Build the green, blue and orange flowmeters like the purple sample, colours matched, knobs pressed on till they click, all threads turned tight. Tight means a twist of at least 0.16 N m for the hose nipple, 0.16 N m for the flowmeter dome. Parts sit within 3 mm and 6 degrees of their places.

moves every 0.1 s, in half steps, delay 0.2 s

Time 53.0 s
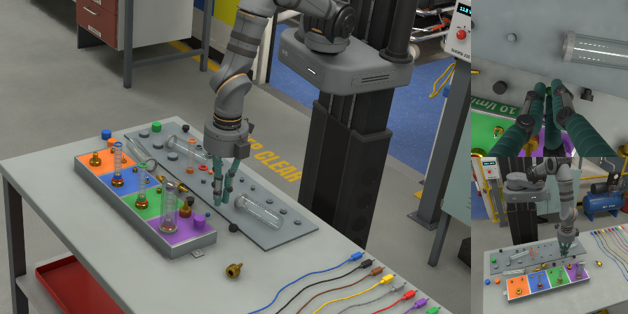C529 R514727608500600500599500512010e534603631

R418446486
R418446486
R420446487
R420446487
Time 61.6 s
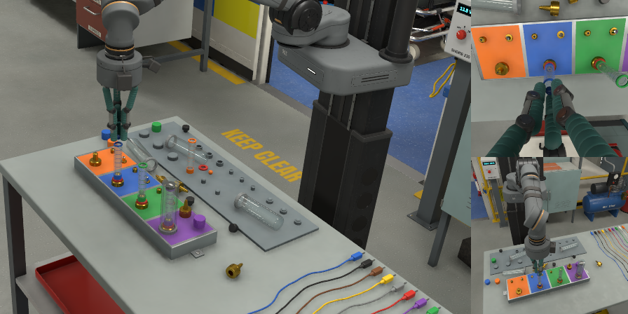C529 R454701622499600500597501478011e501607652

R500508500
hold
hold
R500500500500500500510
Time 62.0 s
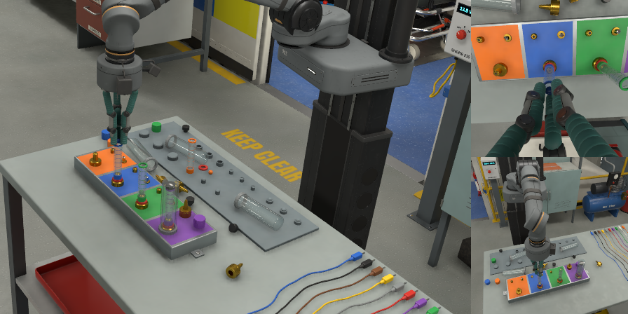C529 R454703622499600500597501478011e501608652

hold
hold
hold
R500496500
R500484500
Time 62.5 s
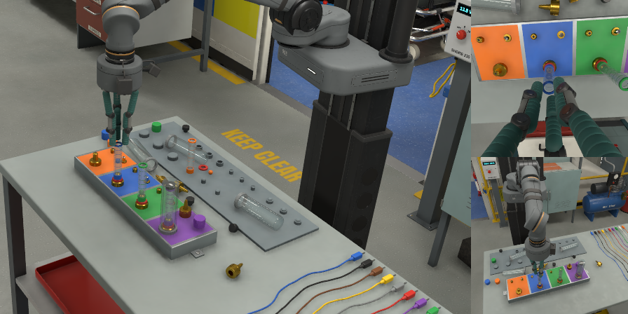C529 R454703622499600500597501478021e501608652

R503472503501496498521
R515476510501492498500
R531490520500488500500e528470504
R554502533500480500500
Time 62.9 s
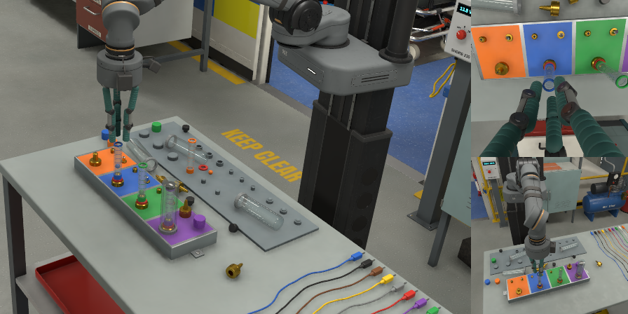C529 R454699623500600500598500480023e502604653

R575506545500472500500
R586508556501470498500
R589510559503470499500
R588512557503468499500
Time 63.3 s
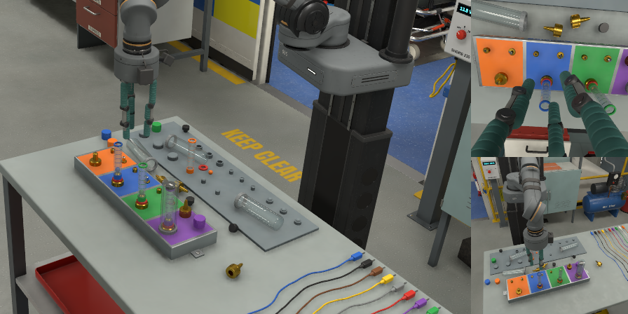C529 R467699631499600499600501497042e513593657

R590512555501468498500
R588512557501468496500
R587514559503468497500
R583520553503470499500
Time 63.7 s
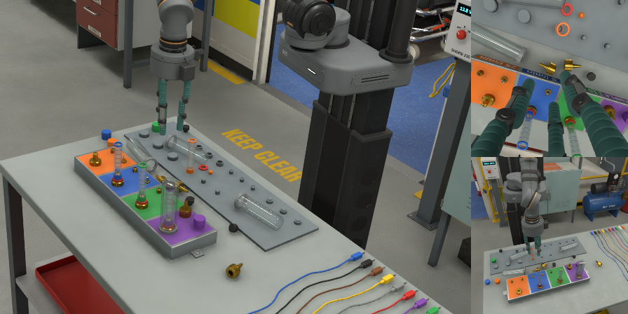C529 R486702644499600499598501521042e523583662

R573528545501472498500
R552550532501472496500
R531572520503474497500
R514588509503478499500e447560476
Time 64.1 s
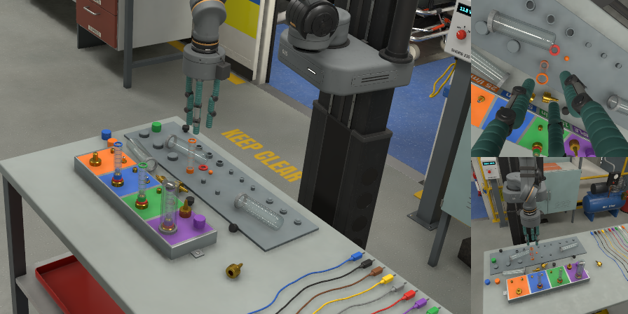C529 R503708655499600499590501543042e525582665

R504590501500480500500
R503572499500484500500
R500548500500490500500
R497522501
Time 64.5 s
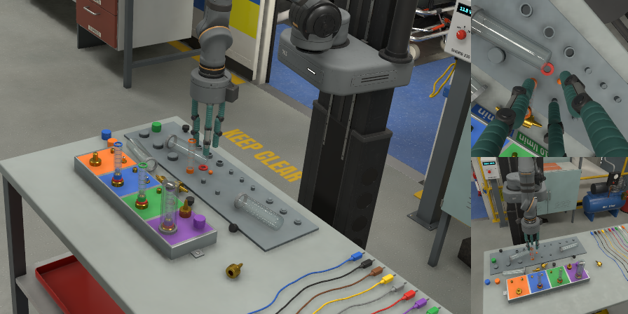C529 R506727657500600500582500557042e513596660

R498506499
hold
hold
R500512500
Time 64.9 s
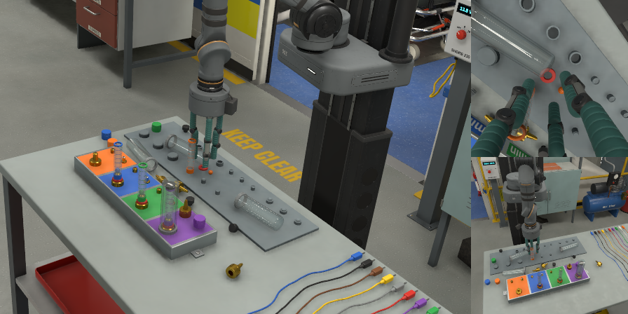C529 R505731656500600500580500560042e512599659

R500526500
R500530500
R498528499
R498518499
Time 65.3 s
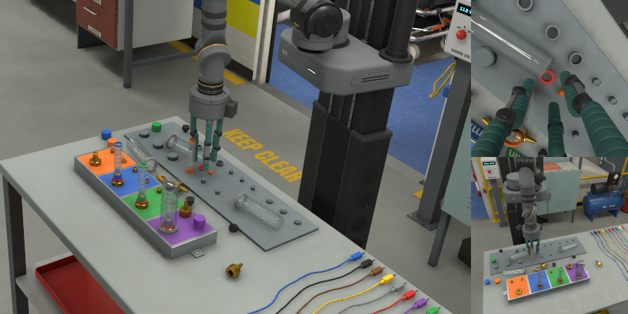C529 R505735656500600500580500560042e509603658

R500508500
hold
hold
R500500500500498500484
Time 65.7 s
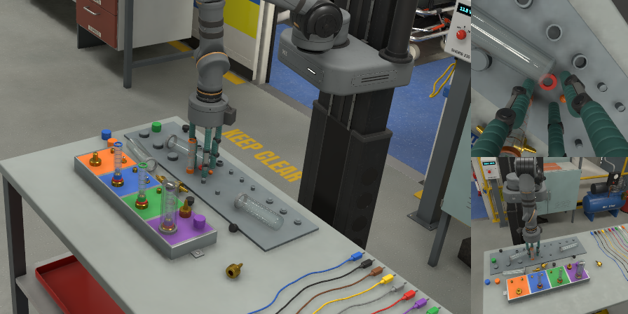C529 R505738656500600500580500560042e508606658

hold
R500500500500500500500
hold
hold
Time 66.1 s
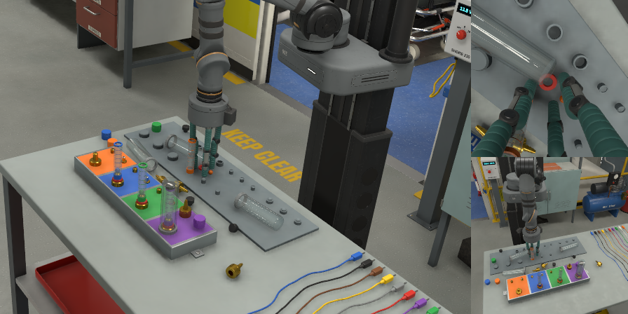C529 R505738656500600500580500560029e508606658

hold
R500500500500500500496
hold
hold
hold
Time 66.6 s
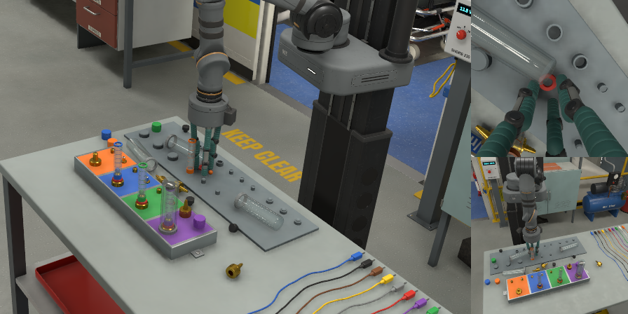C529 R505738656500600500580500560028e508606658

hold
R500482500
R500458500
R502432501
R500416500
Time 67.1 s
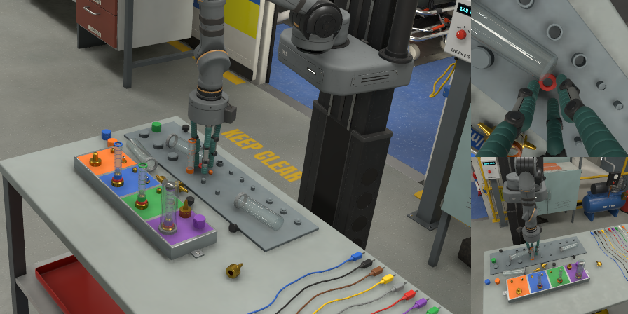C529 R505734656500600500580500560028e510601658

R494412500
R485418499
R467442492
R445468488
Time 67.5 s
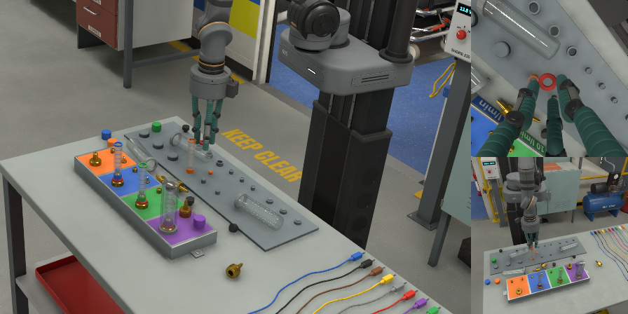C529 R504715656499600500580500560028e521585663

R423492484
R405506479
R402510478
R402510478
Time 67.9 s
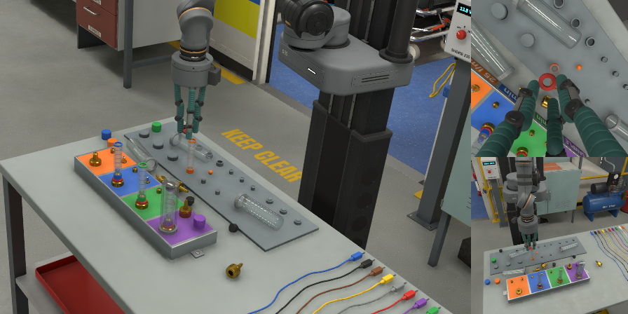C529 R488711653501600501580499560028e515587664

R403512480
R403512480
R402510478e452554497
R402510478
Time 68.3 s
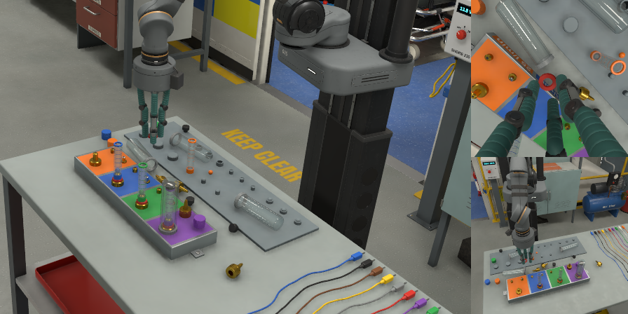C529 R467714648501600501580499560028e502597663

R402510478
R405512481
R420512485
R441512486
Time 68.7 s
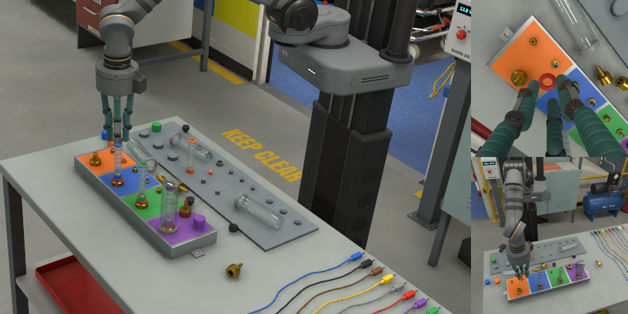C529 R446716643501600501580498560028e491612663

R467516492
R489522496499500504500
R496516499
hold
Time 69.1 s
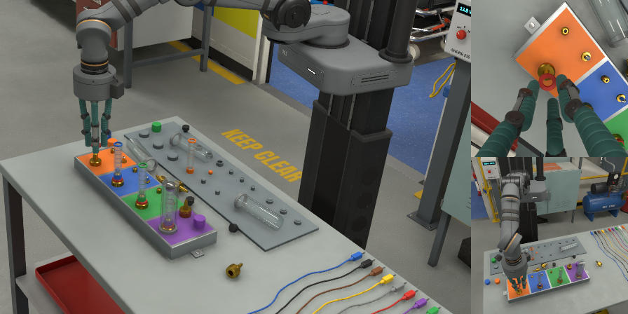C529 R438720641500600500580500560028e486621663

hold
hold
R500510500501500498500
R500520500
R497526501501500498500
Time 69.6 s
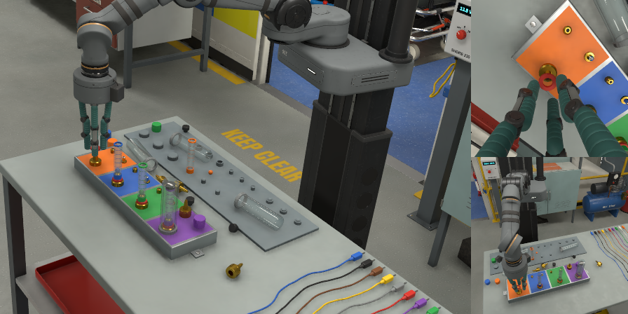C529 R437721641499600500580500560028e486622663

R498526499
R500524500
R500520500
R500512500
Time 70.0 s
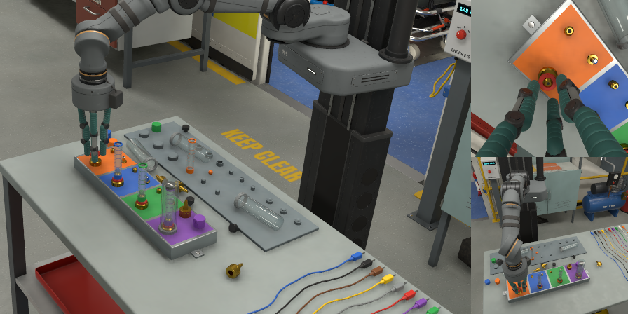C529 R437726641501600501580499560028e484627663

hold
hold
R500502500500500500514
hold
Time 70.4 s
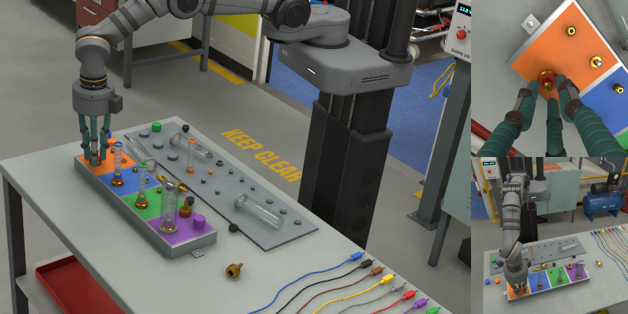C529 R437728641501600501580499560028e484628663

hold
hold
R500496500
R500480500
